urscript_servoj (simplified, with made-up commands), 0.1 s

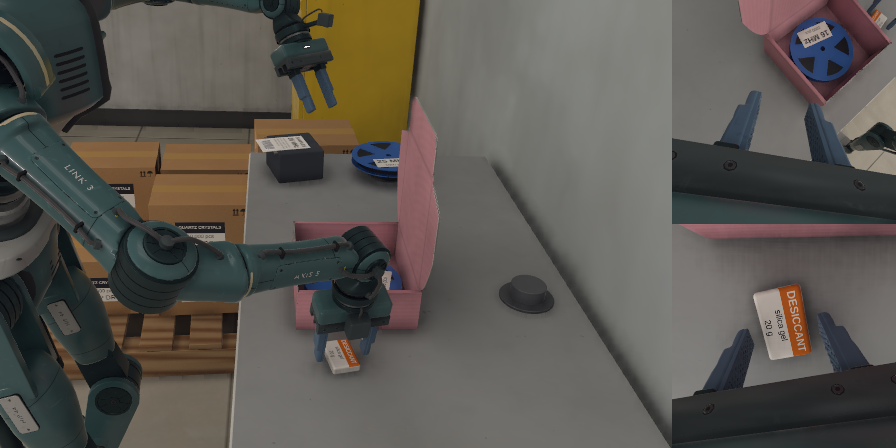R joints 53 31 -67 66 75 -75 -74, 522 -186 27, -6 23 -97, 98 21 -1, 64. L joints 82 71 -83 106 100 -54 -22, 505 258 271, 38 -49 -79, -79 -61 0, 44. Torso joints 478. Base. Camera 400 -1088 743, 10 87 -48, 100 -8 5
right: servoj([0.9304, 0.5419, -1.1776, 1.1541, 1.3004, -1.3150, -1.2849])
right: rq_move(106)
left: servoj([1.4235, 1.2344, -1.4490, 1.8474, 1.7516, -0.9394, -0.3756])
left: rq_move(152)
set_torso([0.478])
set_base([0.000, 0.000, 0.0000])

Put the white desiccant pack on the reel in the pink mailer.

right: servoj([0.9208, 0.5328, -1.1812, 1.1399, 1.2939, -1.2984, -1.2902])
set_base([0.000, 0.000, 0.0001])
